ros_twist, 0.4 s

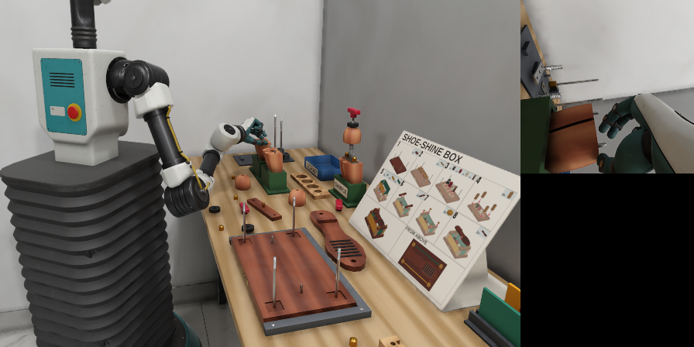R 475 -359 145, 65 -58 -49, 76 43 49, 25, tips 9 27 123, 23 66 125, 6 66 125, -10 41 60, -21 40 54. Base. Camera -941 -883 536, 88 33 -33, 35 -94 -1

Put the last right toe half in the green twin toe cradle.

twist: {linear: {x: 0.003, y: 0.000, z: -0.001}, angular: {x: 0.00, y: 0.00, z: 0.00}}
gripper: {position: 0.058}
thumb: {thumb_x: 0.003, thumb_y: -0.045, thumb_z: 0.003}
index: {index_x: 0.000, index_y: 0.034, index_z: 0.001}
middle: {middle_x: -0.001, middle_y: 0.036, middle_z: 0.001}
ring: {ring_x: 0.000, ring_y: 0.002, ring_z: 0.006}
little: {little_x: -0.002, little_y: 0.002, little_z: 0.006}
cmd_vel: {linear: {x: 0.000, y: 0.000}, angular: {z: 0.000}}
